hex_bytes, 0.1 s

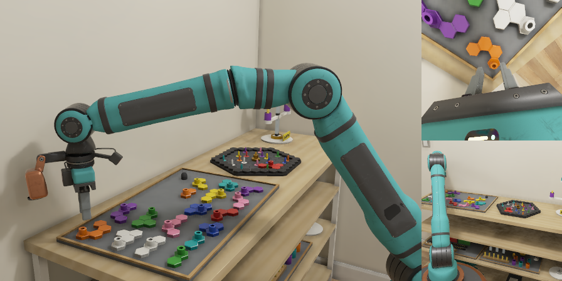R -310 436 935, 1 100 0, 41 0 -91, 36. Camera 511, 0 26 97, 100 0 0

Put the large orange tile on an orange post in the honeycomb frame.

7EF80D808800800800ACE
